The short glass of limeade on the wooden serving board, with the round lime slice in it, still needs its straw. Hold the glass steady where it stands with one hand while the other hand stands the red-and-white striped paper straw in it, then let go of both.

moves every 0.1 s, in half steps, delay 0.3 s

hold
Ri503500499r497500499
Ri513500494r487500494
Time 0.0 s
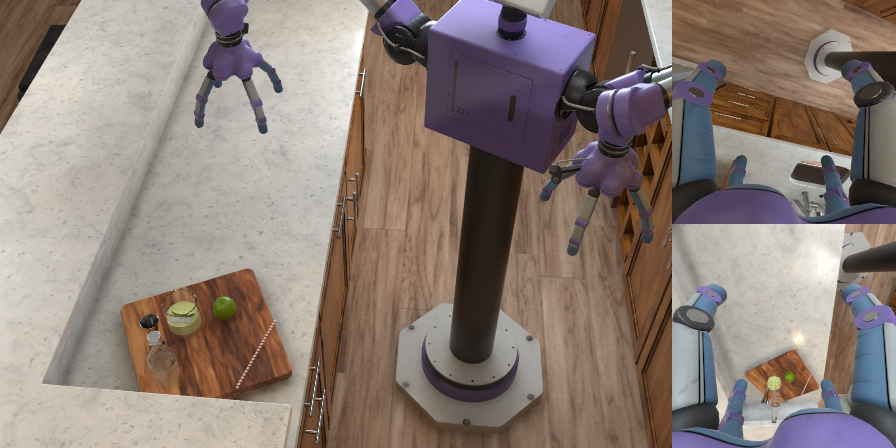C547 R427813644500600500557500418195t500390679i609500679m500609679r391500679 L619813544500600500418500557196t500610679i610500679m500390679r390500679

Ri523500489r477500489
Ri530500482r470500482
Ri521500487r479500487
Ri514500489r486500489
Ri506500495r494500495
hold
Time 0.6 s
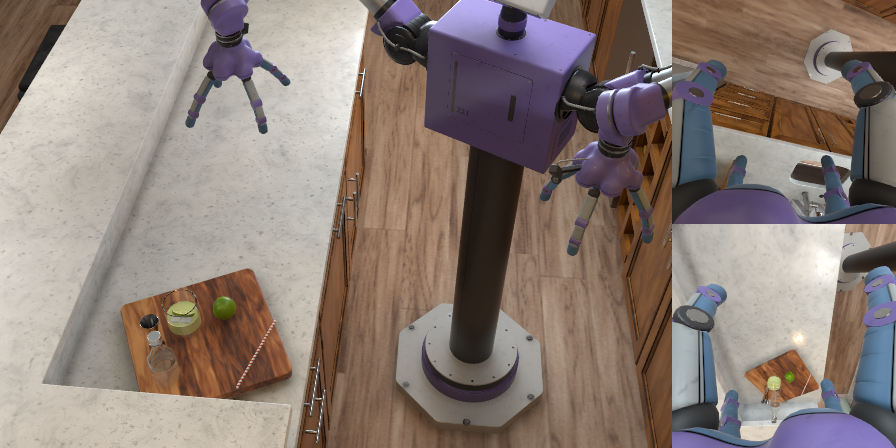C547 R427813644500600500557500418195t500390679i637500665m500609679r363500665 L619813544500600500418500557196t500610679i610500679m500390679r390500679

hold
Li503500499r497500499
Li513500495r487500495
Li523500489r477500489
Li529500483r471500483
Li522500484r478500484
Li511500491r489500491
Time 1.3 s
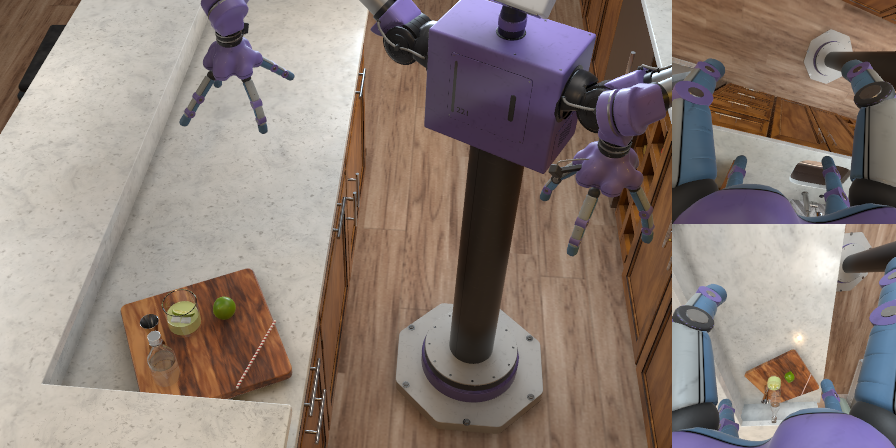C547 R427813644500600500557500418195t500390679i646500658m500609679r354500658 L619813544500600500418500557196t500610679i615500677m500390679r385500677

Li505500496r495500496
hold
Rt500501500m500499500 Lt500499500i505500495m500501500r495500495
R491500493494498501500t500512500m500488500 L496504496500500502500t500488500m500512500
R476502483486496502500t500512500 L491508491501502506500t500488500m500512500
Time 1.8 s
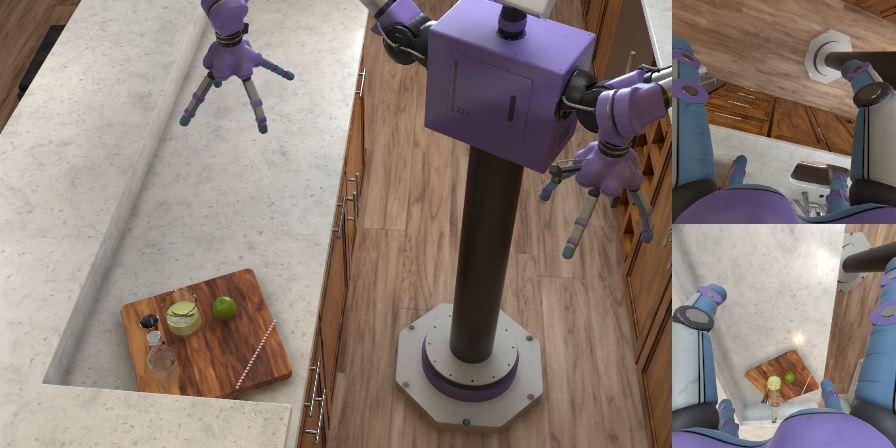C547 R427813644500600500557500418195t500390679i646500658m500609679r354500658 L619813544500600500418500557196t500610679i641500662m500390679r359500662

R459504473478494503500t500510499m500490499 L486514483501504510500t500490500m500511500
R446504464470492503500t500506500m500490500 L484518480501504512500t500494500m500511500
R439502461466492504500t500505500m500489500 L477522476503504512500t500495500m500511500
R435502459464492506500t500505500m500488500 L473524475502504514500t500495500m500511500
R433502457462492506500t500507500m500489500 L471526473502504518500t500493500m500511500
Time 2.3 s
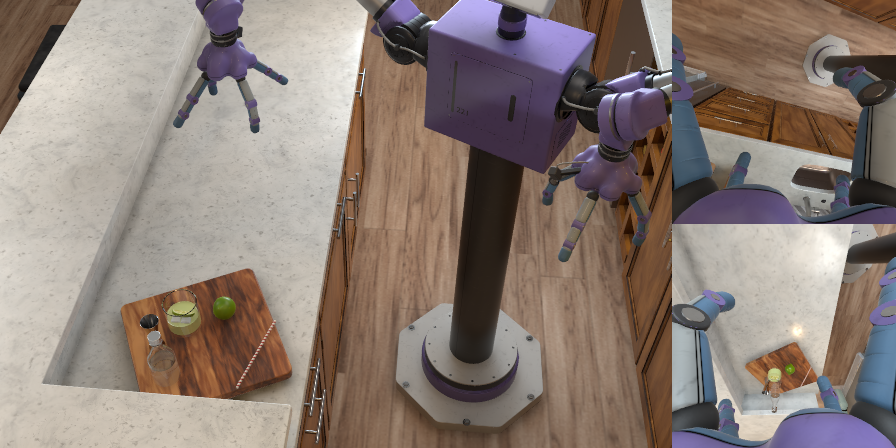C547 R422814641499600491559493420174t500403679i646500658m500597679r354500658 L617815542496600500419496558175t500597679i646500657m500403679r354500657

R435502457463494508500t500508500m500489500 L469530471502504520500t500492500m500511500
R433504459463494508500t500508500m500488500 L465532474504502520500t500492500m500511500
R431504460461494509500t500508500m500488500 L463530476504502518500t500492500m500511500
R435504459461496509500t500508500m500488500 L467528480504500516500t500492500m500512500
R437508461463498508500t500508500m500488500 L472524483502498514500t500492500m500512500
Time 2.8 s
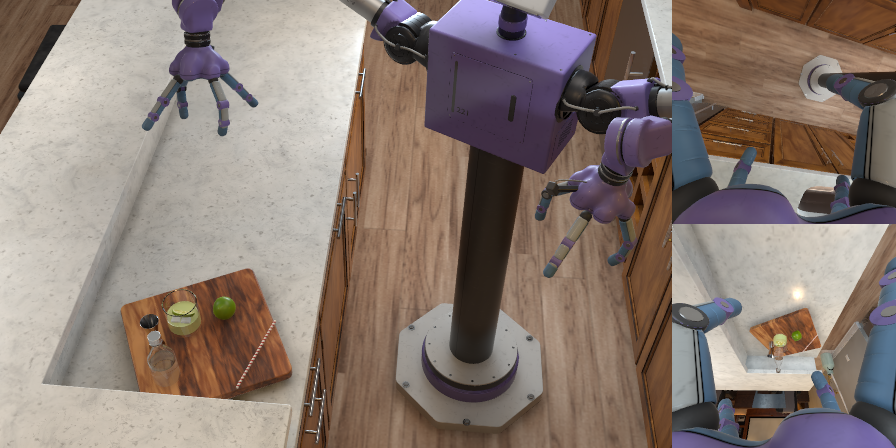C547 R404814629496591459566471430146t500414679i646500658m500580679r354500658 L609822535481598504423482561147t500586679i646500657m500420679r354500657

R439510461463498510500t500508500m500488500 L474522485502498514500t500492500m500512500
R441510460463496510500t500508500m500488500 L474522485504498514500t500492500m500512500
R443512460461496511500t500511500m500488500 L473524489503498512500t500490500m500512500
R447514460463498510500t500512500m500487499 L471526489503498512500t500488500m500513500
R455514459463498512500t500512500m500487494 L468528488506496513500t500488500m500513500
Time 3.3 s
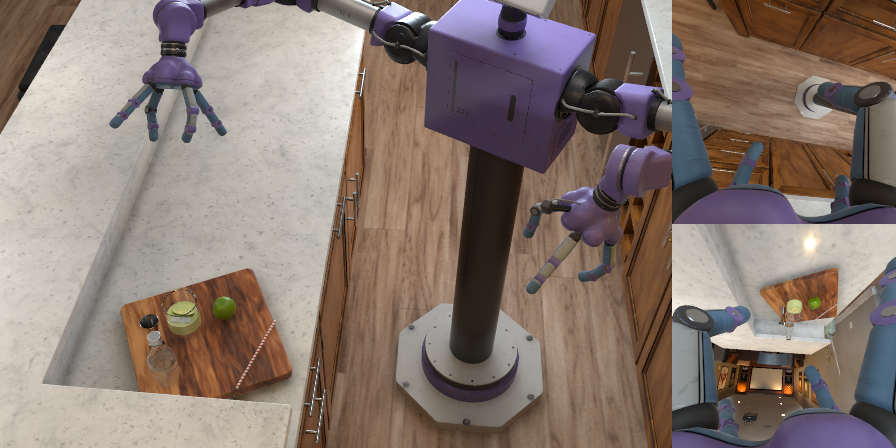C547 R387815618492571430572455446115t500427679i646500658m500561679r354500658 L600829530466594508426468560116t500573679i646500657m500438679r354500657

R459516460463498514500t500512500m500488489 L466528488506494515500t500487500m500513500
R463516460463500514500t500512500m500487486 L462530488506494515500t500487500m500513500
R471514459463502514500t500512496m500489490 L461532490506492517500t500487499m500513499
R477512458464502516500t500513491m500489495 L461532494506494515500t500487499m500513499
R481508460466504518500t500511489m500490498 L464530498504496514500t500487500m500506500
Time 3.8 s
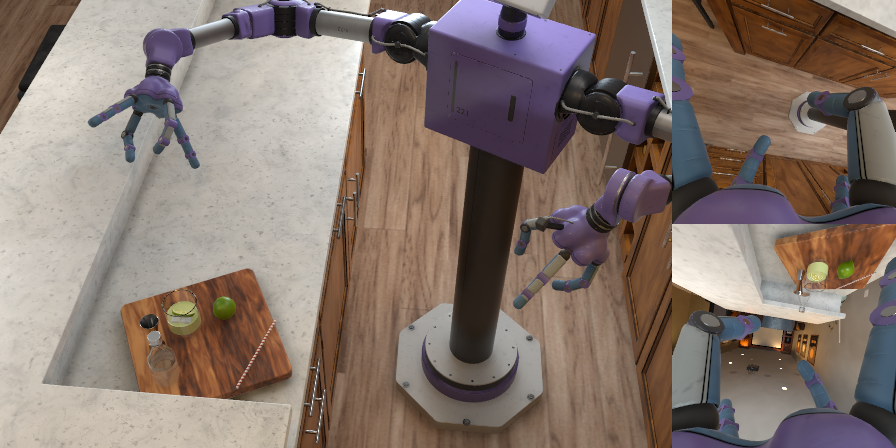C547 R373818607489543410579449466076t500445679i646500658m500540673r354500658 L591836527455588512429456555079t500555679i646500657m500457679r354500657

R487504459466506518500t500512488m500494499 L466528500502498514500t500488500m500505500
R493500460466508518500t500511493m500495500 L470524499501498512500t500488500m500504500
R496494464468512518500t500508496m500495500 L472520501501498510500t500497498i499500501m500507497r501500501
R498490462470514518500t500505499 L470520499499500512500t500488493i496500504m500522489r504500504
R502484462470516516500t500504500 L466520498500502514500t500496498i499500501m500506497r501500501
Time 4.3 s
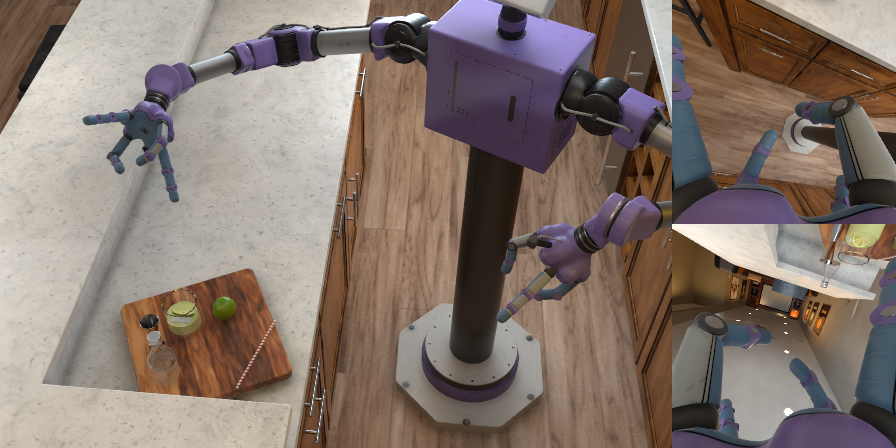C547 R367819597484513402586453479043t500463668i646500658m500525663r354500658 L582844526443581513433445550045t500536679i646500657m500472679r354500657

R504480465472520515500t500504500 L459522497500502516500t500486495i495500504m500516491r505500504
R506476463473526513500t500506500 L453522491500500518500t500480489i492500506m500524483r508500506
R508470463475528511500t500503498i499500501m500496498r501500501 L453518491498500518500t500504505i503500498m500487507r497500498
R510470461481532506500t500506495i496500503m500489493r504500503 L452516489498500518500t500505504i503500498m500492506r497500498
R513472458486534500500t500501500i500500499m500501500r500500499 L450516488500500518500t500511507i505500495m500480511r495500495
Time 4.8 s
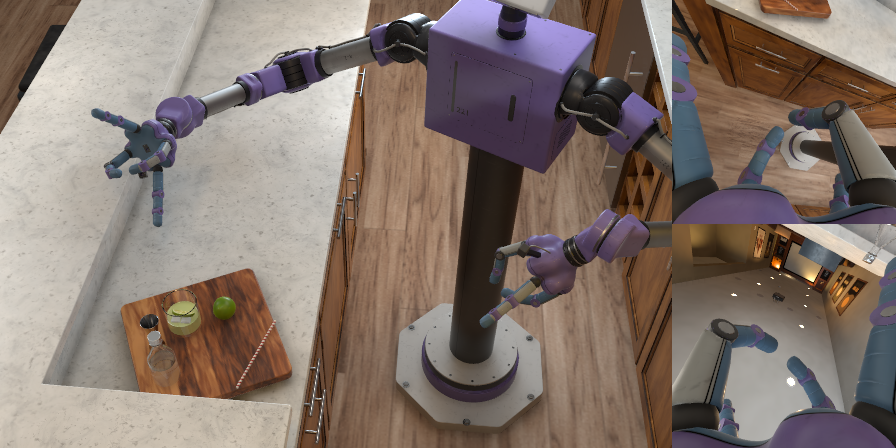C547 R366815586471479407591463480025t500476663i646500658m500520663r354500658 L572850526433572514441436549013t500521674i643500660m500488672r357500660

R516474466490528497500t500500502i502500498r499500499 L461512490502498516500
R512482479496518496500m500506504 L473506493501498510500t500504502i505500496r495500496
R510492485502510496500r499500499 L483502496501500506500i505500496r495500496
R508496483504506496500 L486502498500500504500t500501500
R510496483504504496500 L488502497500498504500
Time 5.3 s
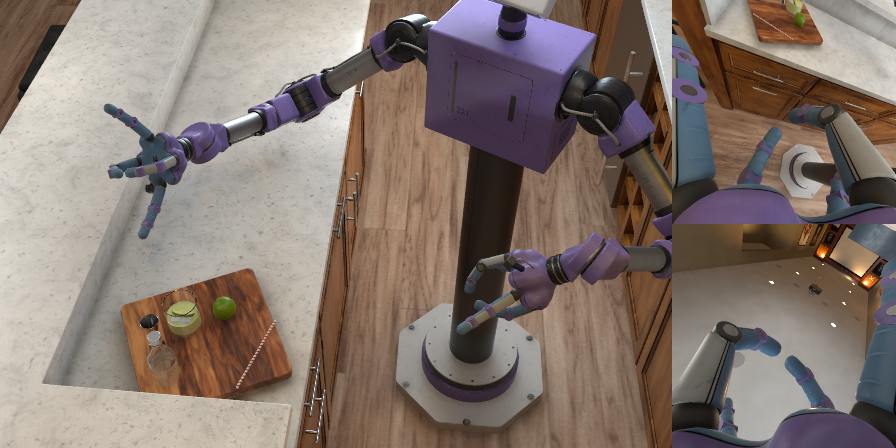C547 R368807577448464422584463461017t500480662i645500658m500517661r355500658 L559854523421560515453427549024t500523679i641500662m500479678r359500662

R510496485504506496500 L487502495500498504500
R509496487504506496500 L487504495502500504500
R508496485502506496500 L485504496502500504500
R519496474507508491500 L473504495503500508500
R535496454517510486500 L457508491504500514500
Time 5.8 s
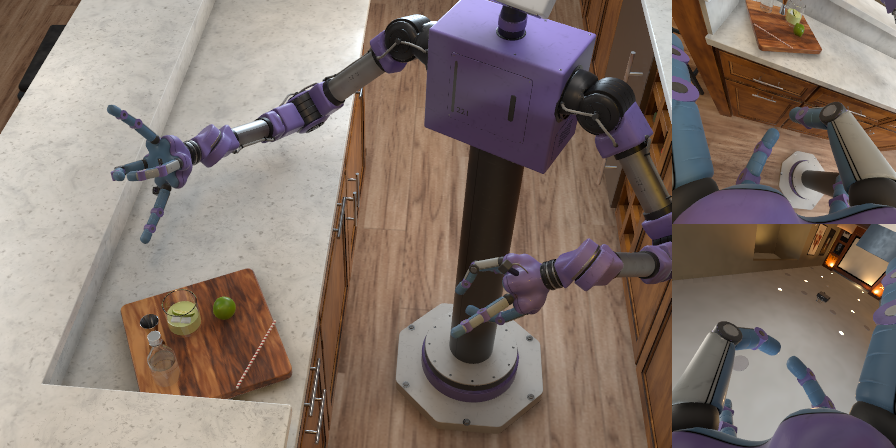C547 R370806573441467426580461454020t500480663i647500657m500519663r354500657 L555855523419556515456424548029t500525679i646500658m500476679r354500658

R551496438524506483500 L448510486506500515500
R559502433528500483500 L446510488506500515500
R559508435532494482500 L445508490508500513500
R557510437534490484500 L445508490508500513500
R553516439535488486500 L445508492508502513500
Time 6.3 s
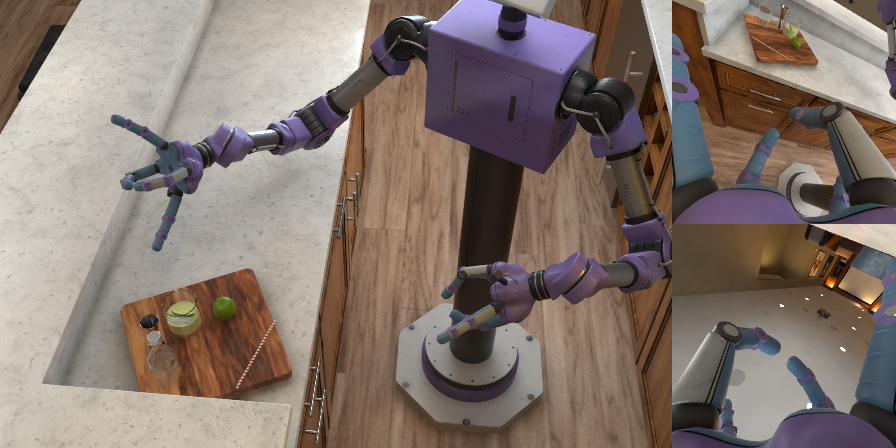C547 R377805563434482427572459445020t500480663i647500657m500519663r354500657 L545856521414548517463419545029t500525679i646500658m500476679r354500658

R549522440535486488500 L445508494508502513500
R542528443535486488500 L443508494510502513500
R538532443535486488500 L443508494510502513500
R534538446535484488500 L445508496509504511500
R532544446533484488500 L445508496509504511500
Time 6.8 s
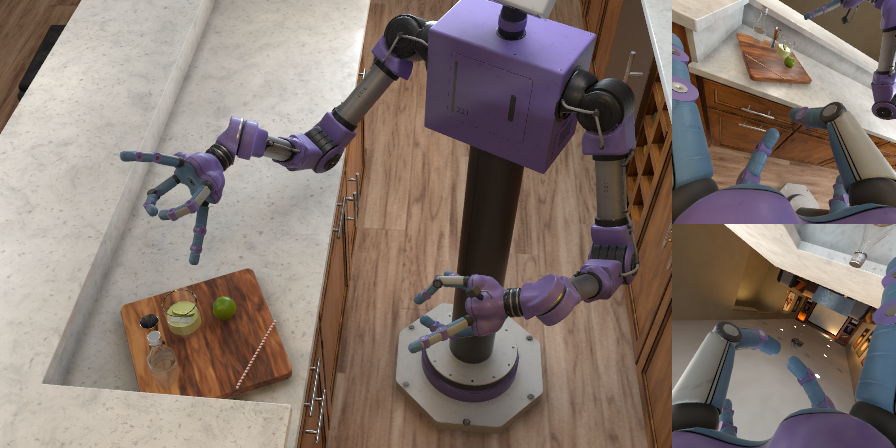C547 R392810545440514421572467439020t500480663i647500657m500519663r354500657 L530858519409536522475412539029t500525679i646500658m500476679r354500658

R528552448533486488500 L443506498509504511500
R529556450535486488500 L443506498509504511500
R529560454535486488500 L443506498511504511500
R527564457533486486500 L443508498512502513500
R528568461533488486500 L443506498512502513500
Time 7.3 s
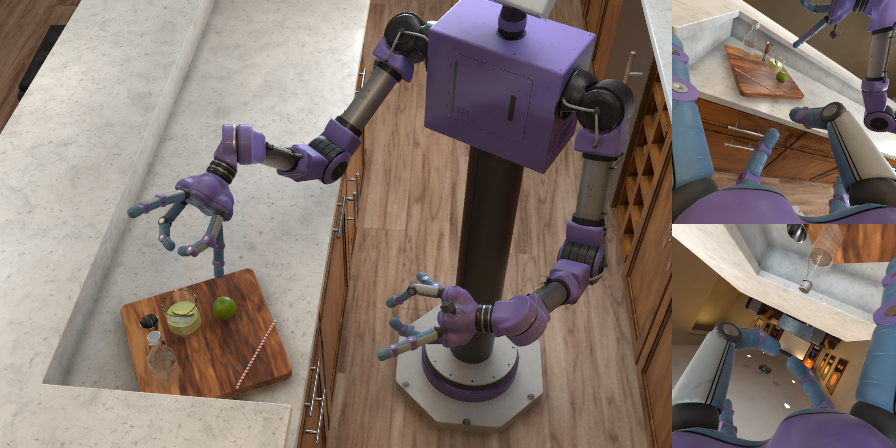C547 R402822530454544423577478441020t500480663i647500657m500519663r354500657 L514860518407523528486406531029t500525679i646500658m500476679r354500658

R532572464535488486500 L443508498511504511500
R535574468535488488500 L443508498511504511500
R535576474535488488500 L444508500511502511500
R540576481533490488500 L446508500511500511500
R543576487533490488500 L447510498513500511500
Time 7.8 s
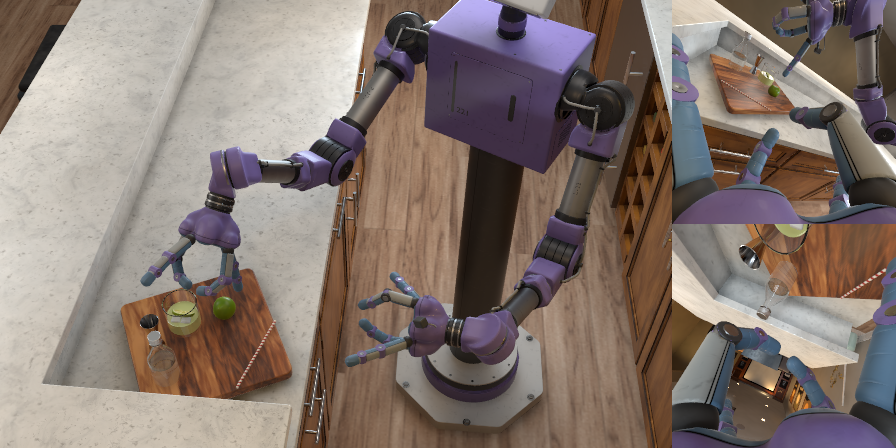C547 R410841519470571437582486445020t500480663i647500657m500519663r354500657 L499861519406509534498402521029t500525679i646500658m500476679r354500658

R545576493535488488500 L452510500513502509500
R546574501535488490500 L454510499511500507500
R549572508535490490500 L460510501511500507500
R550566512533490490500 L464508500509500507500
R546556515529490493500 L468508500509498505500
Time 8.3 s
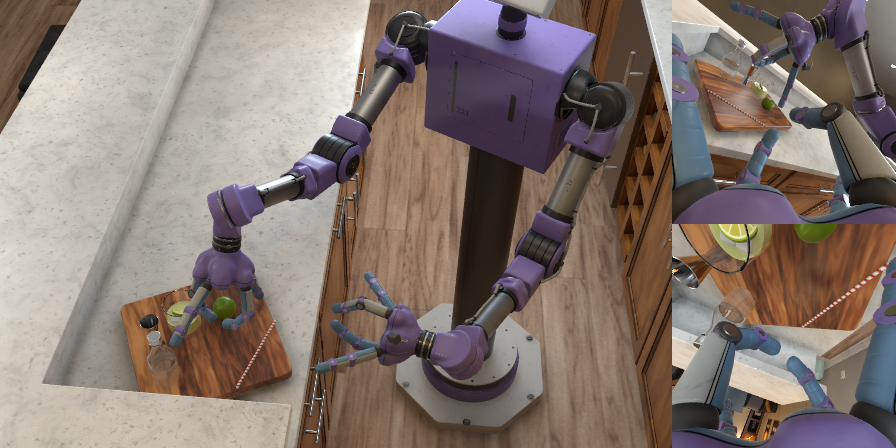C547 R422863515485591461587493451020t500480663i647500657m500519663r354500657 L484863519407496537508401509029t500525679i646500658m500476679r354500658

R540548518525490493500 L472508501506498503500
R532536518522492495500 L478506503506498503500
R524526515516494496500 L482506502
R517514510510496497500 L490502501504500502500
R506504503 L496502500
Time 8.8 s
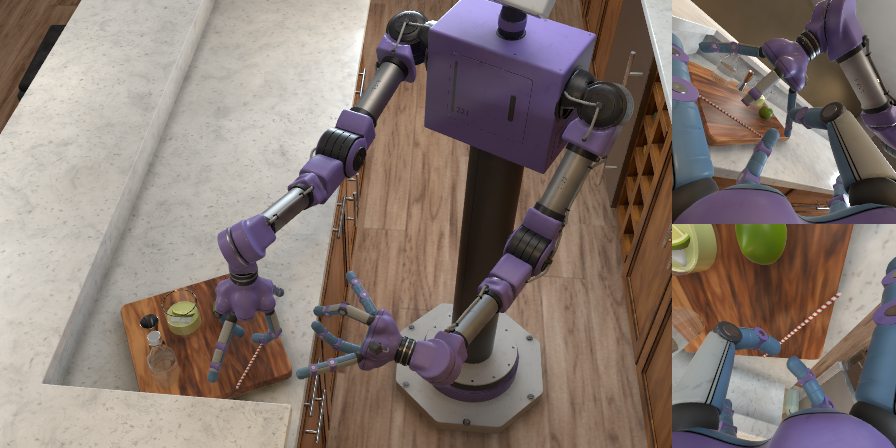C547 R435880519496599487591498458020t500480663i647500657m500519663r354500657 L474865519407488536514401501029t500525679i646500658m500476679r354500658

R502500500
L500500500
R500502500
hold
hold
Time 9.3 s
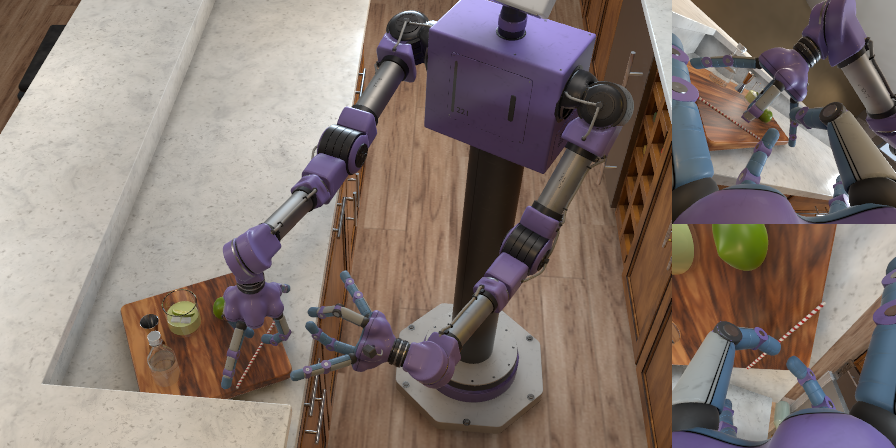C547 R439884522498600495592500461020t500480663i647500657m500519663r354500657 L472866520408485535515401498029t500525679i646500658m500476679r354500658

R501512506
R501524510
R501534510
R501534508
R501534506
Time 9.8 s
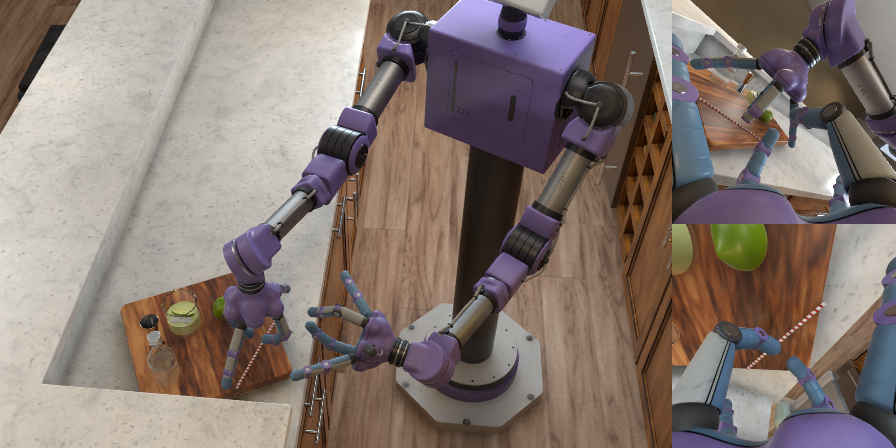C547 R439884522498600495592500461020t500480663i647500657m500519663r354500657 L472866519407485535515401498029t500525679i646500658m500476679r354500658

R500526502
R500520500
R500514500
R500508500
R500510500
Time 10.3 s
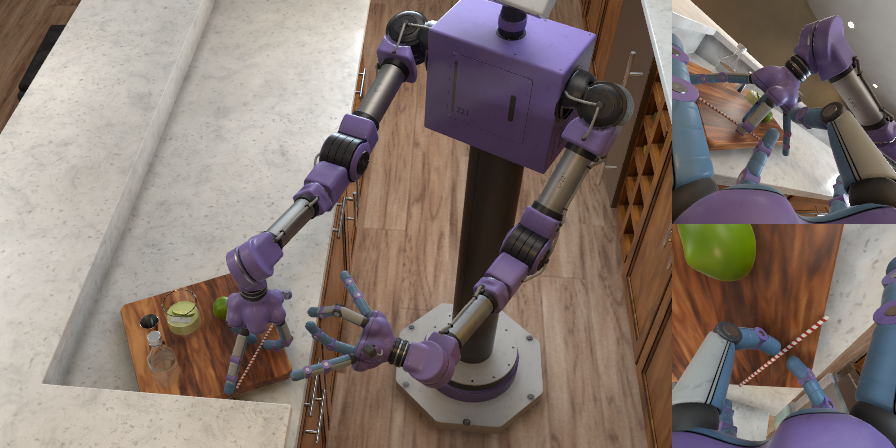C547 R439893524498600495592500461020t500480663i646500657m500519663r354500657 L472866519407485535515401498029t500525679i646500658m500476679r354500658

hold
hold
Rt500504501m499497501
hold
Rt500504501m500496501
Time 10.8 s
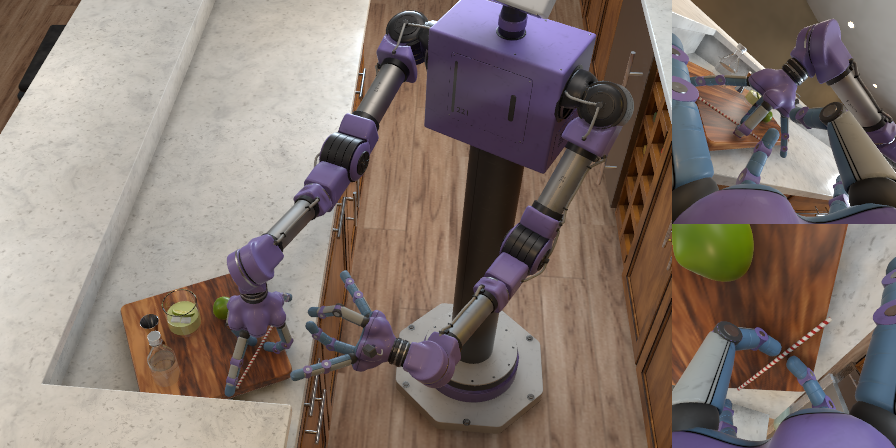C547 R439895524498600495592500461018t500481662i647500657m501519662r354500657 L472866519407485535515401498029t500525679i646500658m500476679r354500658

Rt500504501m500496501
R502508502t500504501m500496501
Rt500504501m500496501
Rt500504501m500496501
Rt500501501m500496501
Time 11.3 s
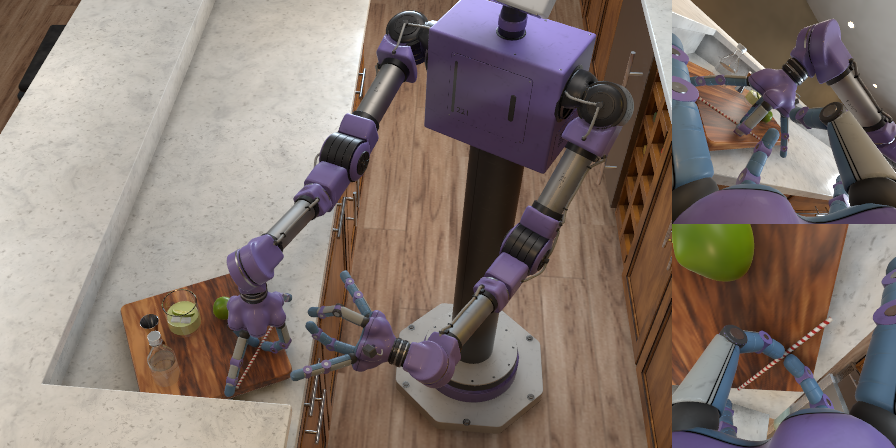C547 R439895524498600495592500461006t500488662i646500657m500513662r354500657 L472866519407485535515401498029t500525679i646500658m500476679r354500658

Rt500500499i498500502m500499499r501500501
Rt500501498i493500506m500497497r504500504
R500508502t500502498i493500506r507500506 L498500500
R500500502i492500506m500496498r508500506 L490498503
R500490500i492500506r508500506 L481498506
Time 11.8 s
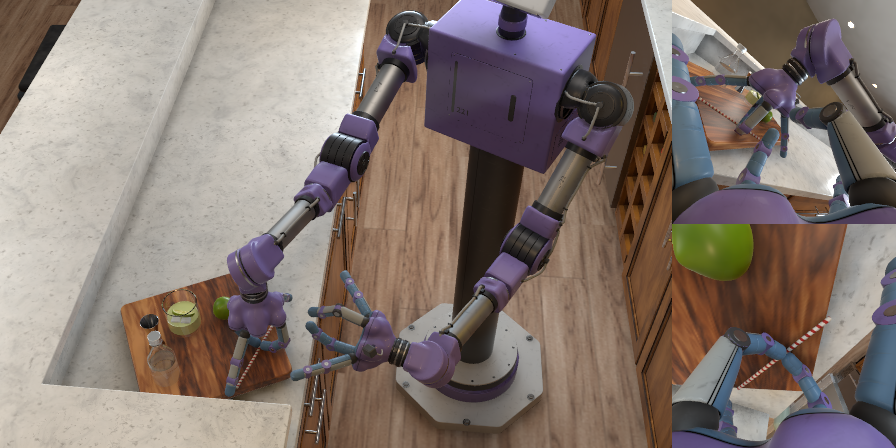C547 R439895524498600495592500461000t500490662i645500658m500510662r355500658 L472866519407485535515401498029t500525679i646500658m500476679r354500658

R500474498500502500500t500502499i492500506r508500506 L473496509
R497458494498504500500i492500505m500497498r508500505 L469494512
R493438491498508500500i492500505r508500505 L465494512
R490420485496514500500i492500505r508500505 L465494512
R492412481494518501500i492500504r506500504 L467494512
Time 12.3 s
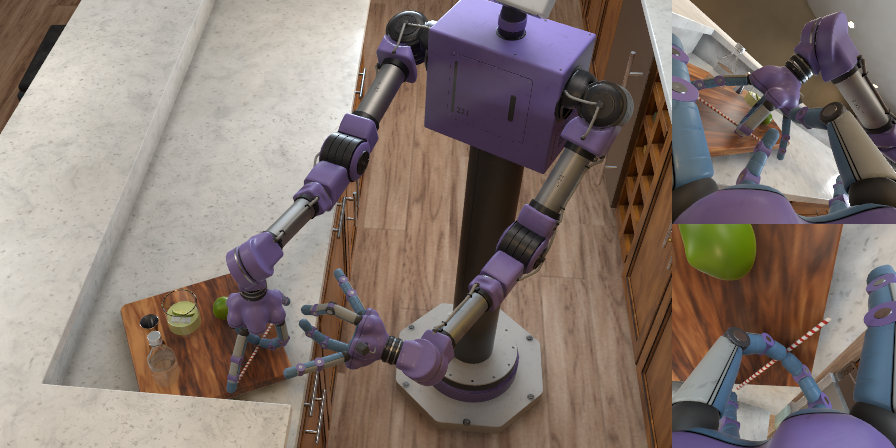C547 R439891523498600495592500460000t500490662i633500668m500509662r367500667 L467865521408485535515401498029t500525679i646500658m500476679r354500658

R492416481494518501500r506500504 L469496512
R492426481494518499500 L473496509
R494438483494516499500 L479496508
R496452486496512500500 L483496506
R497466488498510500500 L486498504
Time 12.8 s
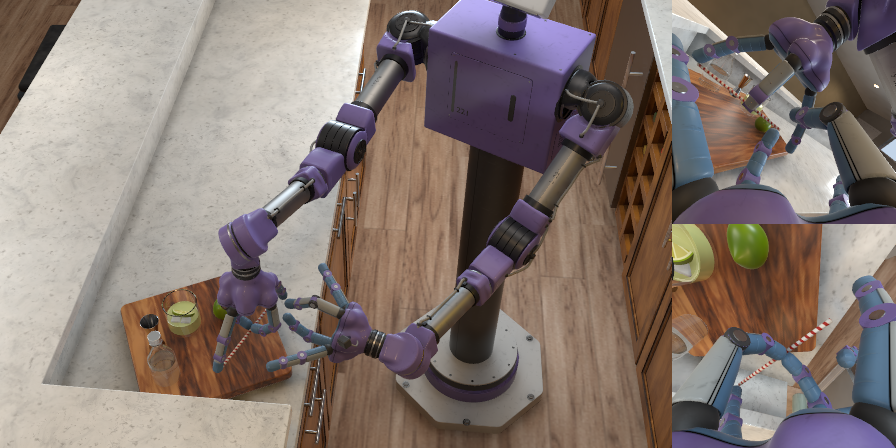C547 R437870519496599491585498448000t500490662i621500674m500509662r377500674 L458864524408485535515401498029t500525679i646500658m500476679r354500658

R499482492498506500500 L492498503
R500492496
hold
hold
hold
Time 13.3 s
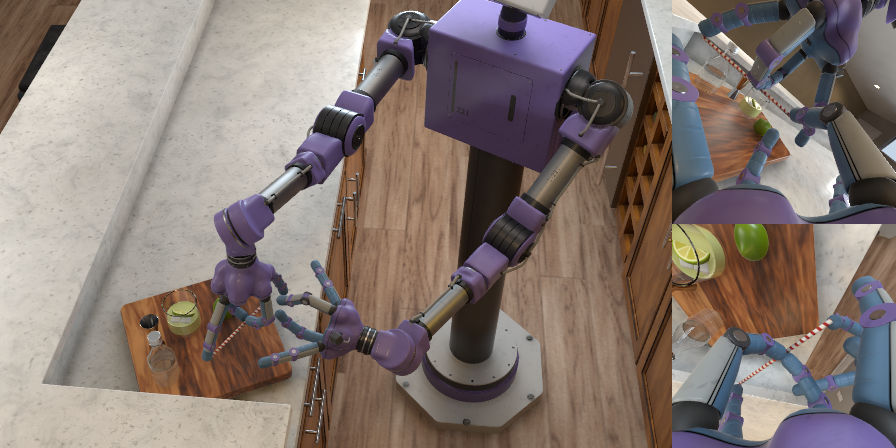C547 R436860516495599488580497440000t500490662i621500674m500509662r378500675 L455863526408485535515401498029t500525679i646500658m500476679r354500658

L494496501502500498500
L486492504506500497500
L481490506510500497500
L477492507510500497500
L477492507508500497500
L481492506
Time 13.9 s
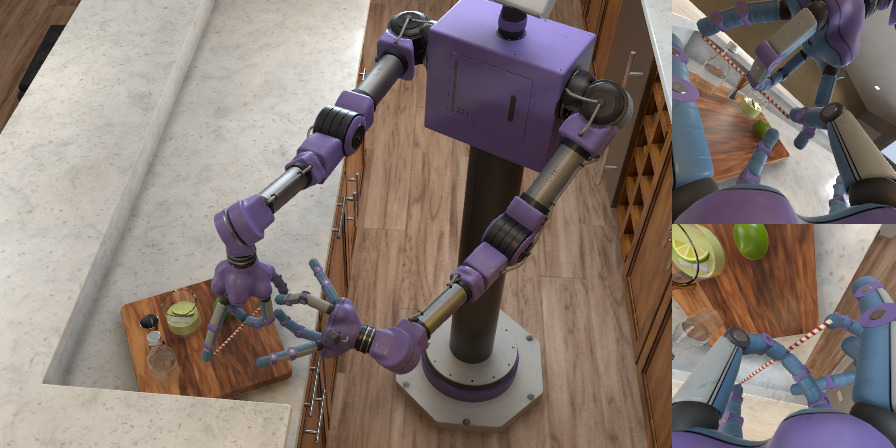C547 R436860516495599488580496440000t500490662i621500674m500509662r379500675 L453862526407486535514401496029t500525679i646500658m500476679r354500658

L485494506502498498500
L487498506
hold
L498500500
hold
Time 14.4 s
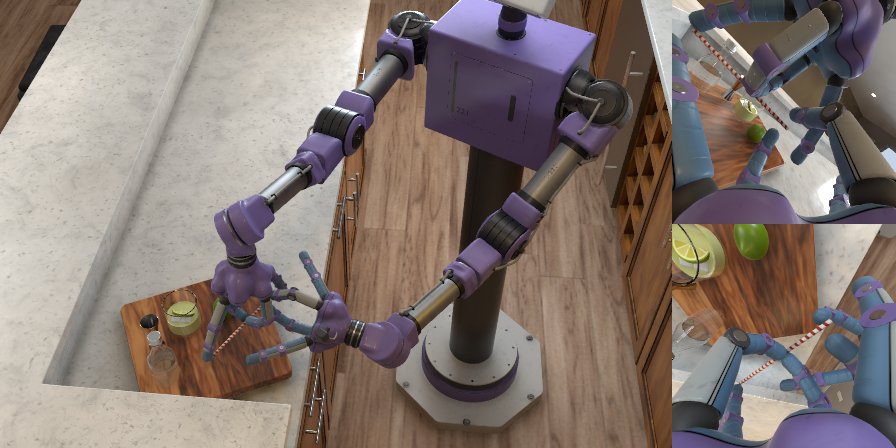C547 R436860516495599488580497440000t500490662i621500674m500509662r379500675 L448860528407486534511401490029t500525679i646500658m500476679r354500658

Lt500495500m500505500
hold
Lt500495500m500506500
Lt500495500m500506500
Lt500495500m500506500
Lt500495500m500506500
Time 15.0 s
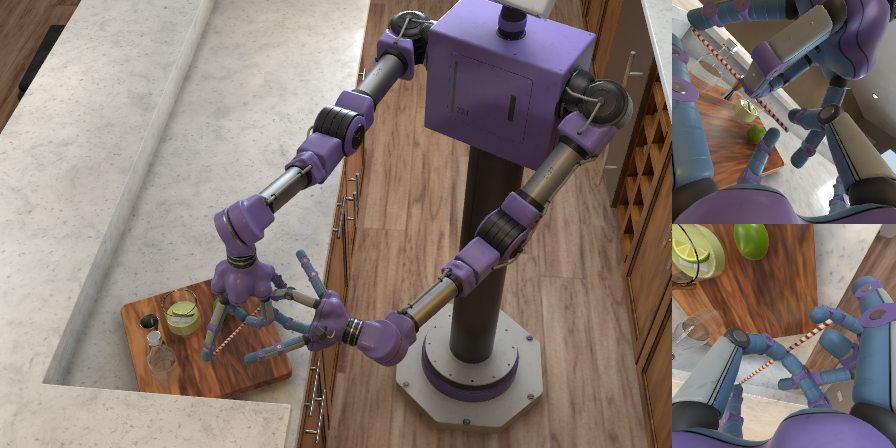C547 R436860516495599488580496440000t500490662i621500674m500509662r379500675 L447860528407486533511401490022t500521679i646500658m500479679r354500658

Lt500495500m500506500
Lt500495500m500506499
Lt500495500m500507499
Lt500499499m500503498
Lt500496497i498500501m500507496r502500501
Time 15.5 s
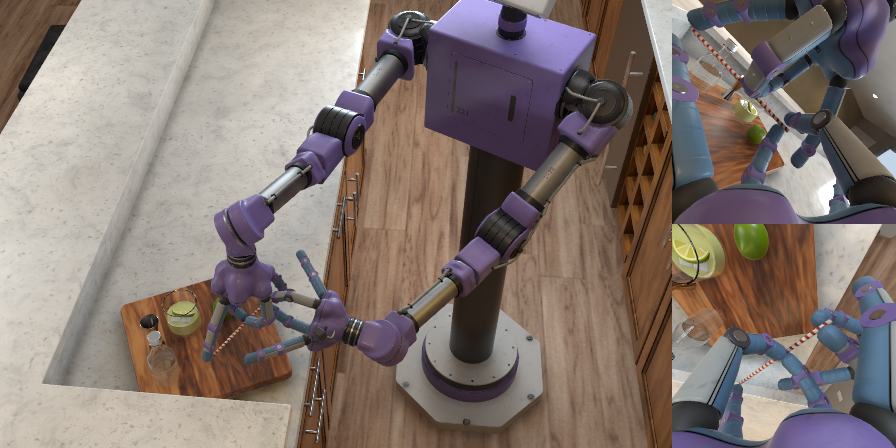C547 R436860516495599488580496440000t500490662i621500674m500509662r379500675 L447860528407486533511401490008t500514679i646500658m500486680r354500658

Lt500494496i494500505m500509494r506500505
Li492500506r508500506
Li492500506r508500506
Li492500506m500508496r508500506
Li492500505r508500505
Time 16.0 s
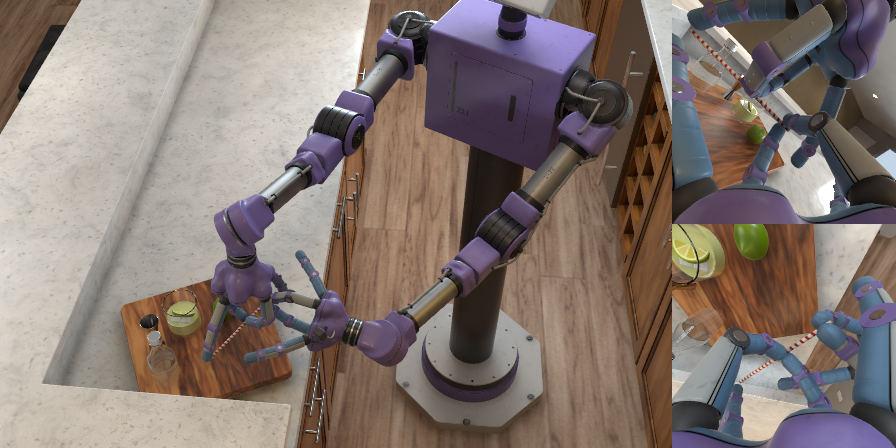C547 R436860516495599488580496440000t500491662i621500674m500509662r379500675 L447860528407486533511401490002t500511679i643500660m500490679r357500660

Li492500505r508500505
Rt500501499m500498499 Li492500505r508500505
Rt500500501m500499500
Rt500498500m500502500 Li494500504r506500504
Rt500495500m500505500 Li495500503r505500503
